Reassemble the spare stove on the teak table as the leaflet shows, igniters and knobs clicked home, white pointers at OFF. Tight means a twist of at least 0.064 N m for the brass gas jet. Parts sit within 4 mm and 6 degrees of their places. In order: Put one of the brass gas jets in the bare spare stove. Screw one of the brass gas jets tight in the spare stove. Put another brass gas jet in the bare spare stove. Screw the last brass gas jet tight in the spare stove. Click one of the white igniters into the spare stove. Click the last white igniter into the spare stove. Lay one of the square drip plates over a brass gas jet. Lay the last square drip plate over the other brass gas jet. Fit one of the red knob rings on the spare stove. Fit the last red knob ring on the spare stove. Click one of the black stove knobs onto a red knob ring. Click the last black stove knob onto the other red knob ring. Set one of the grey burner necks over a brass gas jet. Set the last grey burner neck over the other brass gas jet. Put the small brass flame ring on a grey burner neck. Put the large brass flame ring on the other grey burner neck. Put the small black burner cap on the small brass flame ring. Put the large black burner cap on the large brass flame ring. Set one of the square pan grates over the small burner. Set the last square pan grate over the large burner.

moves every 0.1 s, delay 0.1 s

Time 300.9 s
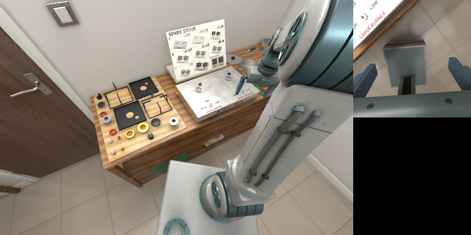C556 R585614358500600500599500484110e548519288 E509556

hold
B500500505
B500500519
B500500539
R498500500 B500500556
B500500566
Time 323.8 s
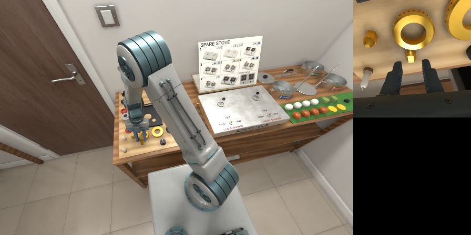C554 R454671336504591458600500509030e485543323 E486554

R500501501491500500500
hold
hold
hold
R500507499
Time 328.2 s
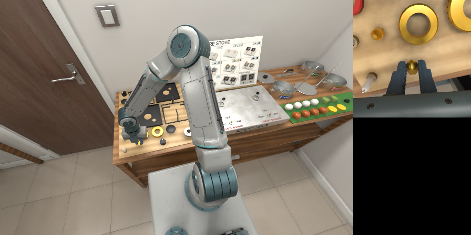C554 R453671333500600503600500504018e511548343 E486554

R499500497523503500500
R499502497523502500500
R499502497523502500500
R499503497523502500500
R499504497523503500500
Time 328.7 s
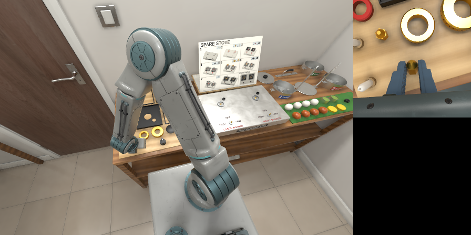C554 R452672331500590543600499501018e491540324 E486554

R499504497522502500500
R499502497519501500500e465522491
R499502498515501500500e476527507
R500503498513501500500e488547540
R500503499513501500500e498570566
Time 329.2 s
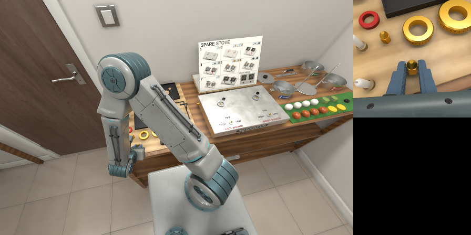C554 R451673330502571571600500498018e473551321 E486554

R499501499513502500500e502583566
R499499499511502501500e502570544
R500499499
hold
hold
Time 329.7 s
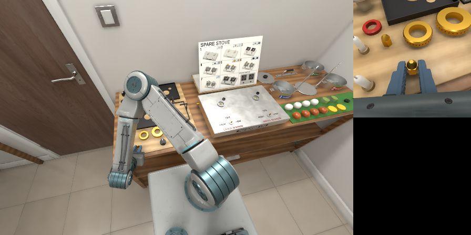C554 R451674329503558581600500496018e472583344 E486554

hold
R500503500e500506502
R501505500e500510503
R501506501e500511503
R500505501e500509503
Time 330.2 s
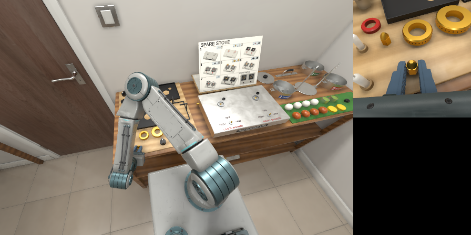C554 R451675329503558581600500496018e472584345 E486554

R500504500e500506502
Re500503501
hold
hold
R500500500500500500500
hold
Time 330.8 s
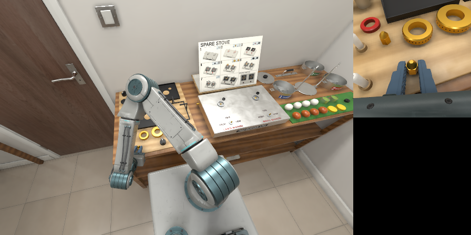C554 R451676329503558582600500496018e472587346 E486554

hold
hold
R500500500500500500512
hold
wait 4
R501488500499500500500e502478493
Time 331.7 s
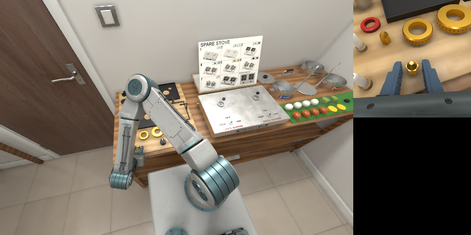C554 R451676329503557582600500496030e472587346 E486554

R501475500e506460488
R500467499e508451482
R500468500499499500500e512456483
R499471502496498500500
R500476503491495499500
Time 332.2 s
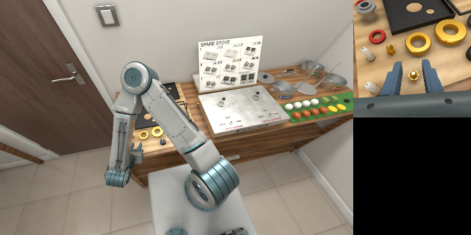C554 R451664329503558581600500497030e475569340 E486554

R499488502481490499500
R498498500472485498500e571480526
R498502500468482496500
R499503500467481494500e575503529
R499503499467482493500
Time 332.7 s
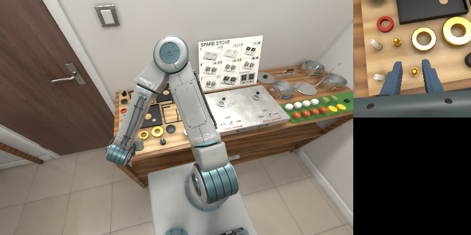C554 R450659329492584554599498516030e504556348 E486554

R500504499468483491500e549528527
R500508500473484491500e531535525
R501512501479487492500e515534520
R501517501489493495500e503527514
R501518500496497498500e497516508
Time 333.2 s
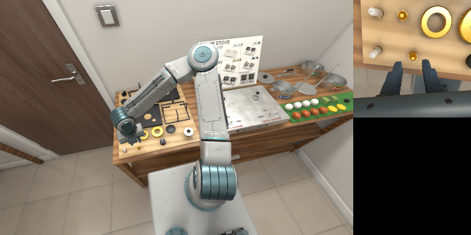C554 R451662329498600503590500544030e526569360 E486554

R500513500
hold
hold
hold
R501510498500500500496
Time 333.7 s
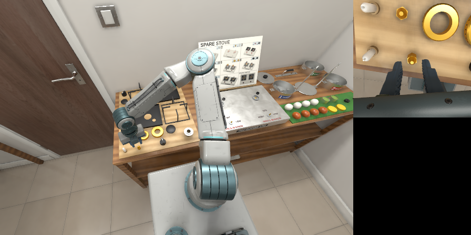C554 R451668329500600500588500547030e525573362 E486554

R502519497
R502521497
R501517499e496511504
R500510500e498508503
Re499504501
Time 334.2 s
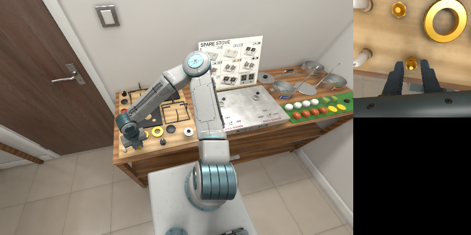C554 R452675328500600500588500547026e523577364 E486554

hold
hold
R500500500500500500474
hold
hold
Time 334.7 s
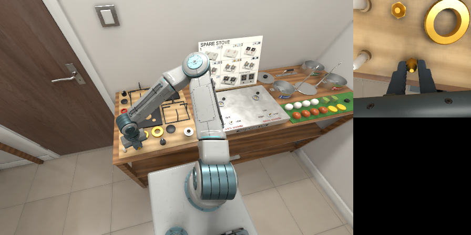C554 R451676328500600500588500547015e522578364 E486554

hold
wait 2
R505484502500499500500
R511469505500497500500e522480494
R527469511501492500500e539480493
R541480518500487500500e554488493
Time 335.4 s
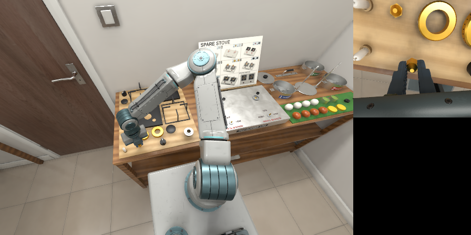C554 R455668330500600500587500549015e527574363 E486554

R549487522500485500500e563493491
R551489523500484500500e564495487
R550491522501484500500e562497483
R550492523501484499500e561500480
R551493523500484499500e559502476
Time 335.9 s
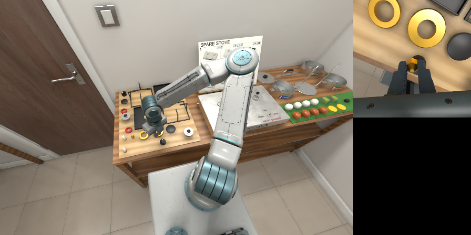C554 R480662341500600500570500571015e558570356 E486554

R551493523500484500500e558504471
R551493522501484500500e555505468
R551494522501484499500e549507467
R551494523501484499500e546508465
R550494523500484500500e542509463
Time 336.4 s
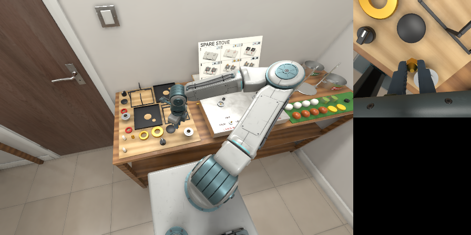C554 R507658352500600500547500588015e588572341 E486554

R551493523500484500500e537510463
R551493523501484499500e532510465
R551494523501484499500e528510467
R551494523501484499500e524510469
R551494523500484499500e520511472
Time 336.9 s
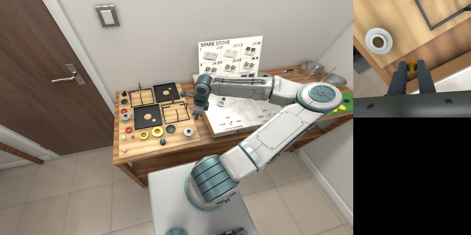C554 R533655364500600500520500598015e607578322 E486554

R550494523500484499500e517511475
R550495523501484499500e514511478
R551496522501484499500e512511481
R552496522500484499500e510509484
R551495523500484500500e508510488
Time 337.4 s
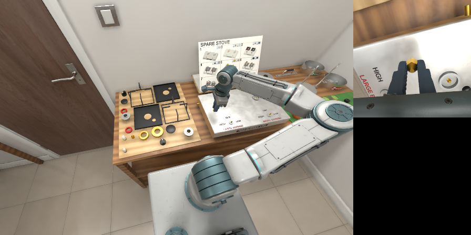C554 R560652376500600500491500600015e616584309 E486554

R551495523501484500500e506510492
R551495523501484499500e504509496
R551496522500484499500e502508500
R550496523500484499500e501508502
R550495523501484499500e500508505
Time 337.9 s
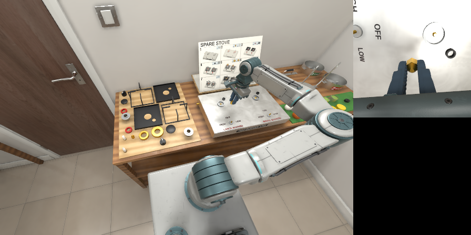C554 R587649388499600499463500593015e619589305 E486554

R551495523501484499500e499507508
R551495523501484499500e497506512
R551496523500484499500e495506516
R550496523500483499500e493507519
R550496523500484499500e490505523
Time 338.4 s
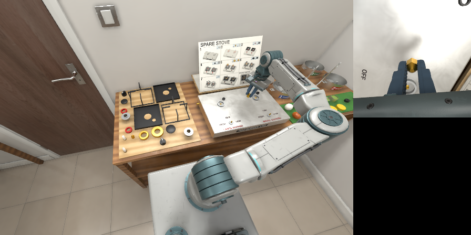C554 R614647399499600500438500579015e618593310 E486554

R546501521501485499500e490508524
R539507518501487499500
R524515511500492499500
R509518505
R500512502
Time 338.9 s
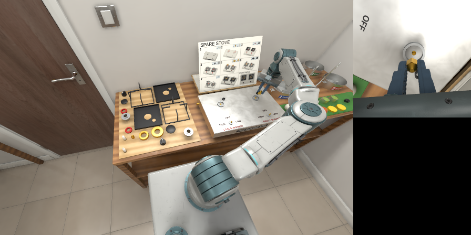C554 R632651407500600499423500564015e613597321 E486554

hold
hold
hold
hold
R497510500
R495519499
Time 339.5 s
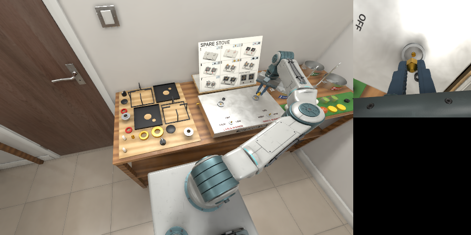C554 R632653408500600500423500564015e613599322 E486554

R496519499
R499512500
R500506500
R499503500
Re501506499
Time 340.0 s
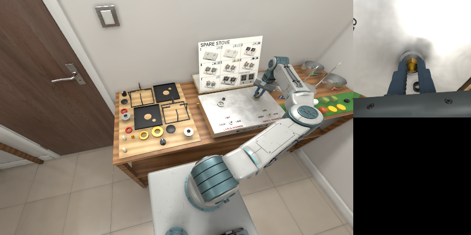C554 R631660408500600500423500564015e614602321 E486554

hold
hold
R499503500500522501500
R499503500500543501500
R499502500500553501500e500499499
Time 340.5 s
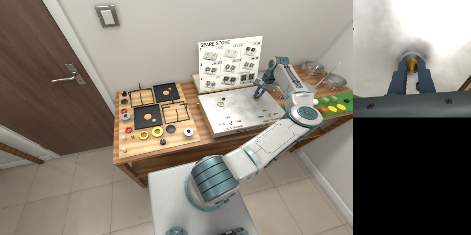C554 R631660408500600500437500578015e614602321 E486554

R499502500500555501500
R499502500500555501500e500500499
R499502500500555501500
R499502500500555501500e500499501
R499501500500555501500
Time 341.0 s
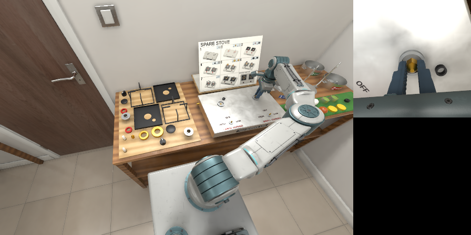C554 R631659408500600500529500596015e614600321 E486554

R499501500500555501500e500499499
R499501499500555501500
R499501499500554501500e500498500
R499501499500554501500
R499501499500555501500e500499500
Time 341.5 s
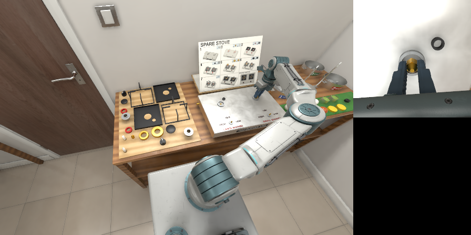C554 R631659408501600500596499529015e613599321 E486554

R499500499500555501500
R499500499500555501500e500498500
R499500499500554501500
R499500500500554501500e499498501
R499500500500555501500
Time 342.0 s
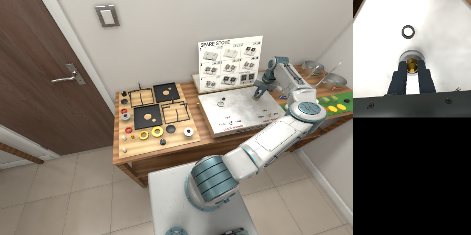C554 R631660408501600500577499437015e613597321 E486554

R499499500500555501500
R499499500501554501500e500497499
R499499500501554501500
R499499499501554501500
R499499500500554501500e498494500
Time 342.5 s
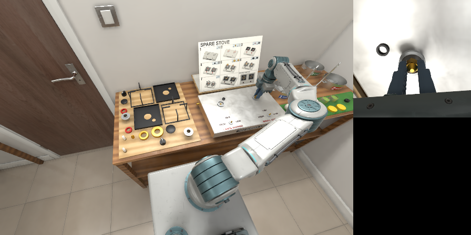C554 R631660408501600500490500400015e612595321 E486554

R499499500500554501500
R499498500500555501500e498495500
R499498500500555501500
R499498500501554501500e499494500
R499498500500550500500
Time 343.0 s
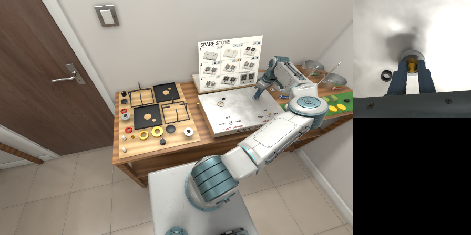C554 R631659408500600500412500453015e611592322 E486554

R499498500500533500500e499497500
hold
hold
hold
R499499500500500500500
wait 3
R499499500500500500511
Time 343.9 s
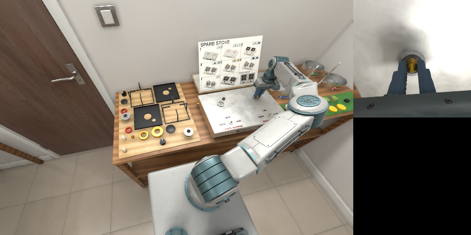C554 R631659408500600500400500490015e611590322 E486554

hold
hold
hold
R501501499500491500500
R500500500500470500500
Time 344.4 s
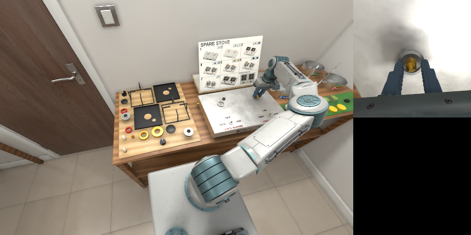C554 R631659408500600500401500489026e611590322 E486554

R500499500500453500500e502506498
R499499500500445500500
R500500499500444500500e503507498
R500500500500444500500
R500501500500445500500e502507499
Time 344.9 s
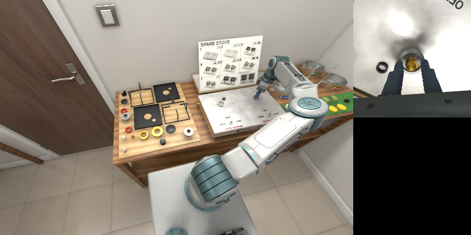C554 R631659408500600500444500417026e612592322 E486554

R500500500500444499500
R500500500500444499500e502506498
R500500500500444500500
R500501500500444500500e502508499
R500500500500444500500
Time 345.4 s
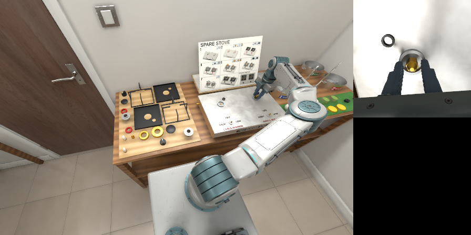C554 R631660408500600500540500408026e613596321 E486554

R499500500500445499500
R499500500500445499500e501503500
R500500500500444500500
R500501500500444500500e501506500
R500500500500444499500
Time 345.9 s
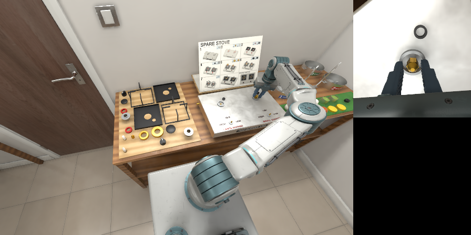C554 R631659408500600500599500485026e613598321 E486554

R500500500500444499500e501506500
R500499500500444499500
R500501500500444500500e501505500
R500500500500444500500
R500501500500445500500e500504500
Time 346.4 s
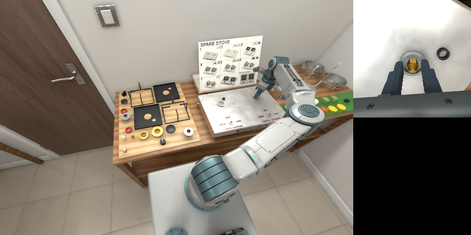C554 R631660408500600500565500576026e614600321 E486554

R500500500500445499500
R500500500500444499500e501506499
R500500500500444499500
R500501500500444500500
R500501500500452500500e500503499
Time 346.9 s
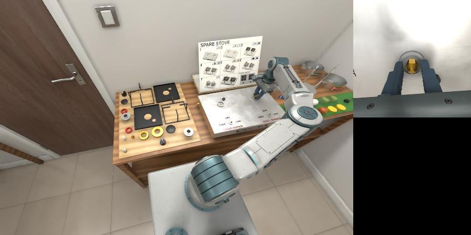C554 R631660408500600500472500596026e614602321 E486554

R500500500501473500500
hold
R500499500
hold
hold
R500500500500500500474
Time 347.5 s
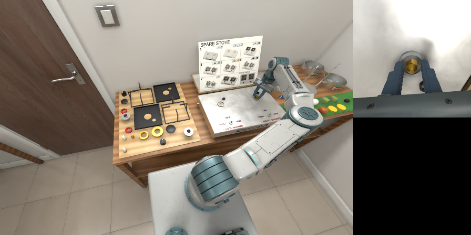C554 R631660408500600500441500581026e614603320 E486554

hold
hold
hold
R500500500500501500500
R500500500500518500500
R500500500500540500500e500499501
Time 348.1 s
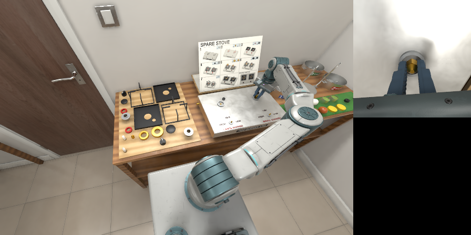C554 R631660408500600500442500581015e614603321 E486554

R499500500500553500500
R499500500500556501500
R499500500500557501500e499497501
R499500500500557501500
R499500500500557501500e500500501
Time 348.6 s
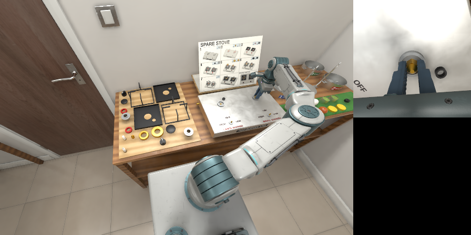C554 R631660408500600500525500597015e614600321 E486554

R499500499500557501500
R499500499500556501500
R499500499500556501500e500499500
R499500499500557501500
R499500499500557501500
